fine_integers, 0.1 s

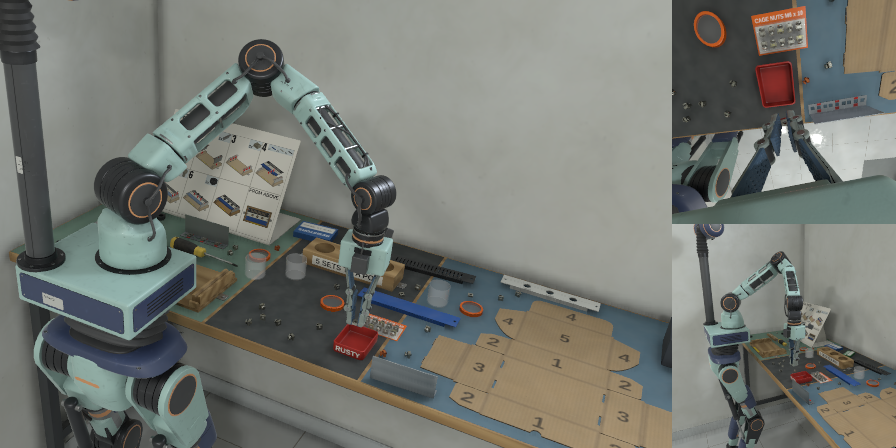R 215 -427 116, -1 1 -100, 12 -99 -1, 11. Base. Camera -980 -825 962, 83 32 -45, 40 -91 9
21502,-42665,11563,-31259,-1847,130,1125,0,0,0

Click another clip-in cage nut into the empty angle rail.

20458,-48894,9830,-31418,-813,69,0,-5,-3,0
